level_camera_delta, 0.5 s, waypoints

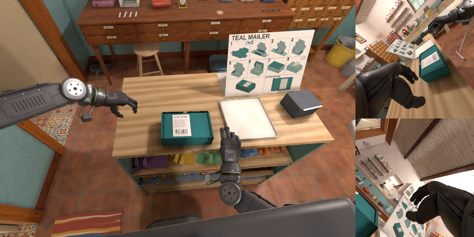R 170 540 307, 12 39 91, -8 -91 40, 21, tips 13 22 104, 20 56 105, 5 56 105, -8 34 56, -18 33 50. L -191 513 383, 16 98 7, -90 17 -40, 39, tips 12 -13 104, 20 -65 105, 6 -65 105, -8 -34 55, -17 -33 50. Base. Head -8 55. Camera 1510, 0 82 57, 100 0 0

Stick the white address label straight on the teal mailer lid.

done
